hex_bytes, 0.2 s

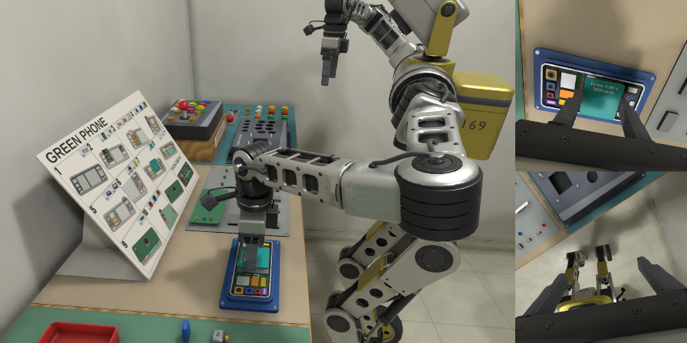R 227 224 1051, 0 100 0, 37 0 93, 110. L 0 463 514, 0 100 0, 8 0 100, 56. Base. Camera 496, 1 47 88, 100 -2 0

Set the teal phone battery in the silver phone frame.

8008008008008008000007FA7FB851800800800942800800800
